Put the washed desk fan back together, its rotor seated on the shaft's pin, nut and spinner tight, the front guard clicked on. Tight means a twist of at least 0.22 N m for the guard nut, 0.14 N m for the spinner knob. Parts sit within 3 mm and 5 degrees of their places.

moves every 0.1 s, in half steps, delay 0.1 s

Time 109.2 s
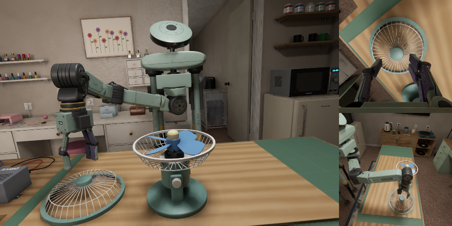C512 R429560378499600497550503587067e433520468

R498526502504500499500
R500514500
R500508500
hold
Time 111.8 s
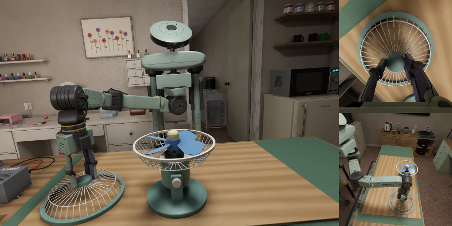C512 R429573378500600500550500586046e431527467

hold
R500472500
R500442500
R502412500500498500500
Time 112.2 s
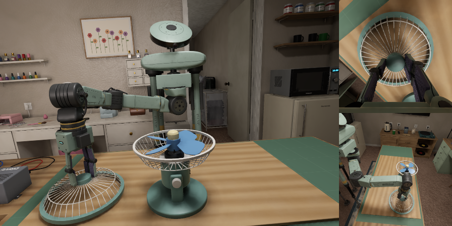C512 R429572378500600500550500586046e431526467

R500398500
R500390498498498502500
R502388498495498503500
R506390499493496505500
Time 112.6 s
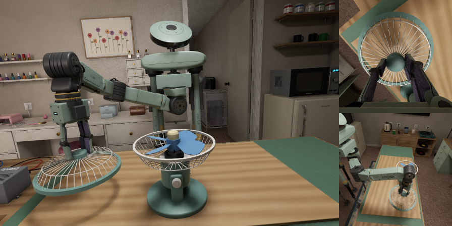C512 R429548378500600499549501587046e436516465

R513398498491496506500
R537408497491498504500
R566422494493498503500
R589444492500498500500
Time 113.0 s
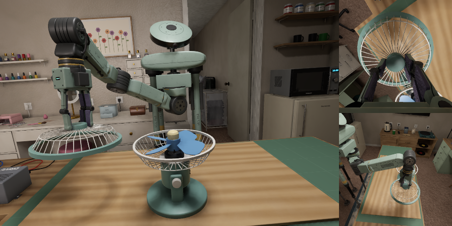C512 R434527378496600493547508588046e442505464

R600462490505498497500
R603474491507496495500
R603480491507496497500
R605484491507498497500
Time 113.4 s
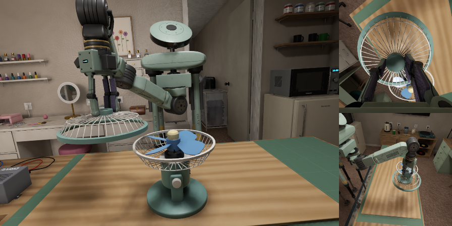C512 R456520376498600496545504589046e450500459

R607490492507498497500
R609494492
R607500492502498498500
R603506491500496498500
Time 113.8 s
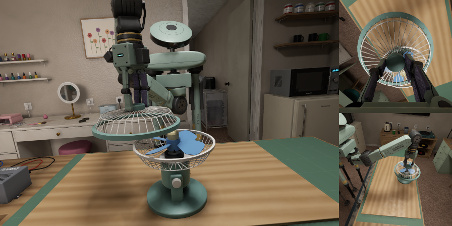C512 R479518374499600500544501590046e459498453

R597512492
R576520494
R556528496
R529528497
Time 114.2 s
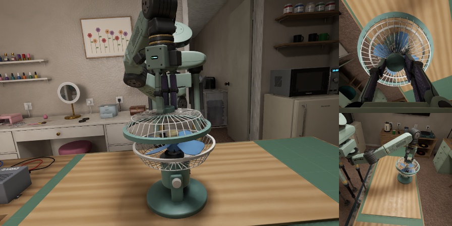C512 R498521372499600500543500590046e465498448

R513524498
R502514498
R500508500
hold
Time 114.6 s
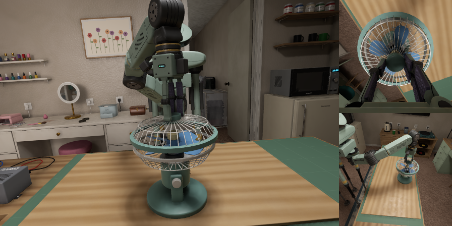C512 R500526372500600500543500590046e465500447

hold
hold
R498500500
R498502500
R498506500502500500500
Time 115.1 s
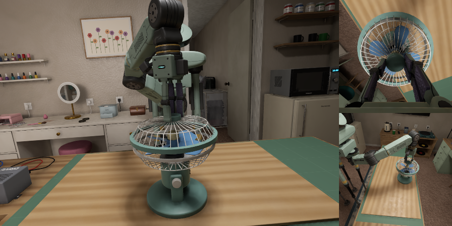C512 R500526372500600500543500591046e464500447

R500508500
R500510500
R500510500
R500508500
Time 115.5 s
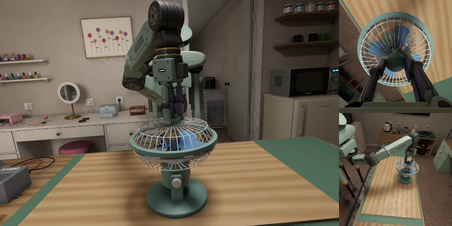C512 R500529372500600501542499591046e464501447

R500508500
R500508500
R500510500
R500510500
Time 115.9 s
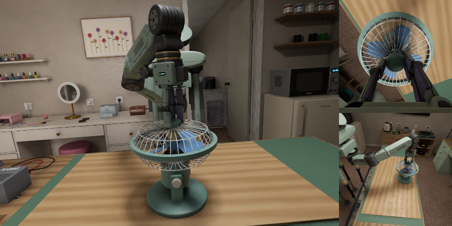C512 R500530372500600501542500591046e463502447

R500510502
R500506502
R500500500500500500500
hold
hold
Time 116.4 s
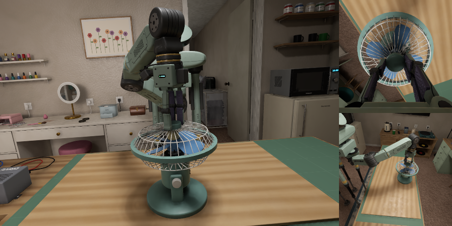C512 R500532372500600500543500590046e462503447

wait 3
R500504500
R500508500
R500512500
R500516500
R500520500
R498526500
R498530500
R498534498
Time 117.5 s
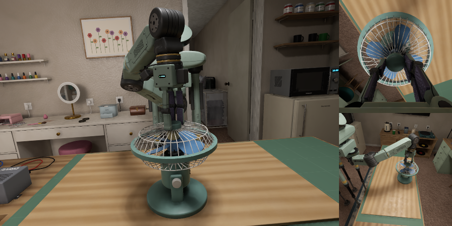C512 R500532372500600500543500590046e462503447

R498536500
R500540500
hold
R498540500
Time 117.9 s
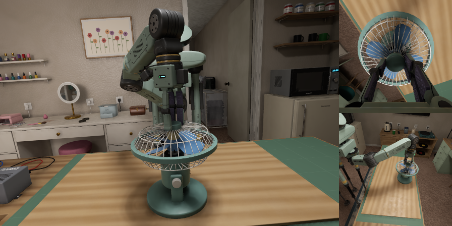C512 R500532372500600498543502590046e461503447

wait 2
R498532500
R498526500
R498518500
R500510500
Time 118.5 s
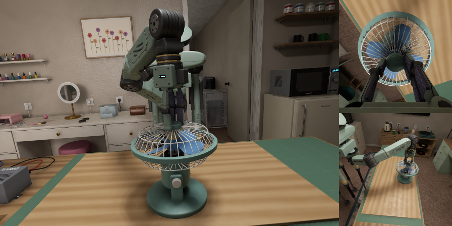C512 R500532372500600498543502590046e461503448

R500502500
R500496500
R500494500
R500494500504498499500
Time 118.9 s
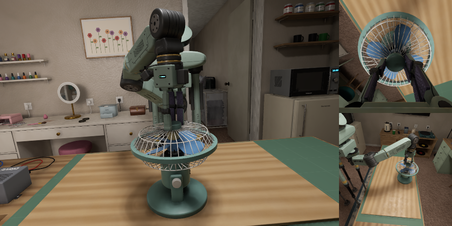C512 R500532372499600499543502590046e461503448

hold
hold
R500498500500500500500
hold
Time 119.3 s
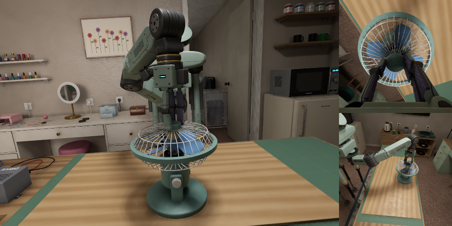C512 R500532372499600499542501591046e462502448

hold
hold
R500498500500500500515
hold
hold
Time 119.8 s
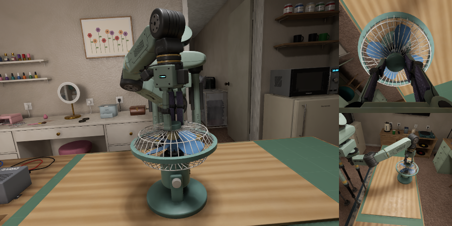C512 R500532372499600499542502591047e461502448

hold
hold
R500502500
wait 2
R500478500494500499500
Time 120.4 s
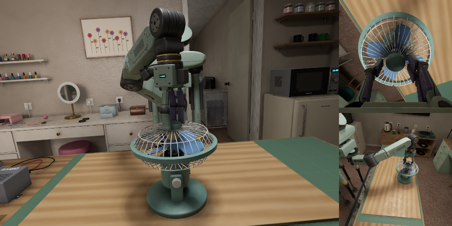C512 R500532372499600499542502591061e462502448

R500456502486498499500
R500454512475492501500
R500468522471488505500
R498478530470486507500e446498549
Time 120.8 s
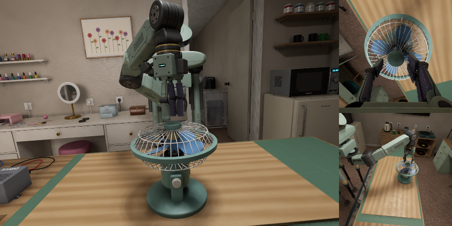C512 R500525373499599489540510591061e459499452

R500482533470484509500e446516539
R500486531470482509500e448516541
R502486533470482509500e453510546
R502486533470484509500e456520539
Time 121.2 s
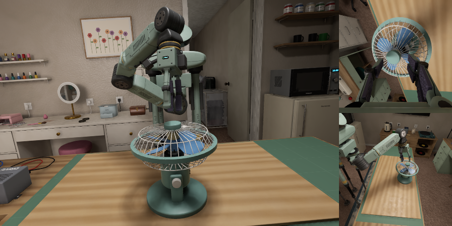C512 R500521379496594466528534590061e448500462

R502486533470484509500e458534529
R500486531472484509500e460532529
R500486531474484509500
R501488527476486508500
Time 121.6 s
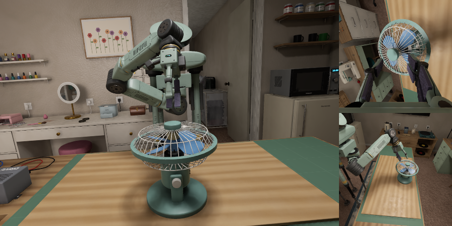C512 R501518387495583445514555582061e438505470

R502490523479488504500
R501494516485490503500
R500496512491494504500
hold
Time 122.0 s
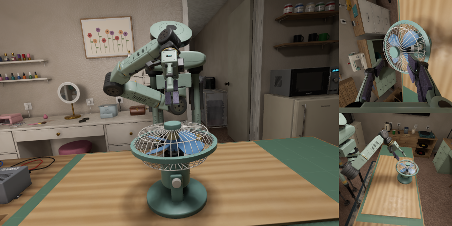C512 R501516392497574432504568573061e433509476

R500500502498500500500
R500500500
hold
hold
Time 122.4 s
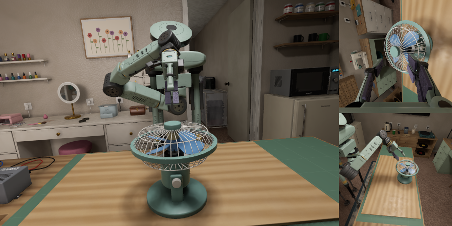C512 R501515392497572430503570572061e432509477

hold
hold
hold
hold
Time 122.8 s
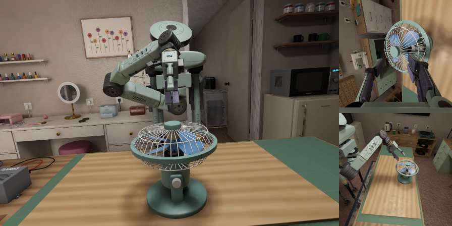C512 R501515393497572430503570572061e432509477

hold
hold
hold
hold
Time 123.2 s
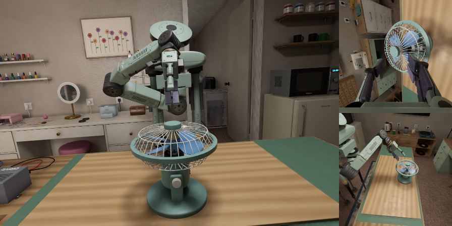C512 R501515393497572430503570572061e432509477

done
